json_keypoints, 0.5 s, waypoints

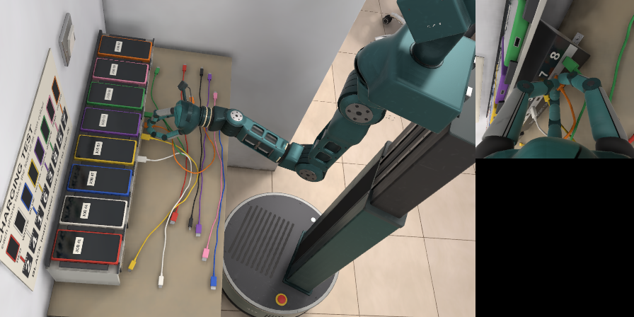R 570 100 65, 80 37 -47, -43 -19 -88, 4, tips 0 1 147, 13 8 152, -13 8 151. Base. Camera 205 733 1228, 7 -49 -87, -89 -41 17
{"arm": {"points": [474.3, 55.5, 121.6, 575.6, 102.5, 76.1, 565.3, 97.9, 54.8], "thumb": [0.0, 0.6, 147.4], "index": [13.1, 7.6, 151.7], "middle": [-13.2, 7.6, 151.5]}, "base": [0.0, 0.0, 0.000]}

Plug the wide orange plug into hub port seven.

{"arm": {"points": [485.9, 60.0, 121.1, 587.8, 107.5, 77.1, 576.4, 102.4, 53.3], "thumb": [0.0, 10.9, 140.7], "index": [-10.9, -6.4, 134.8], "middle": [10.8, -6.4, 134.6]}, "base": [0.3, 0.0, 0.001]}
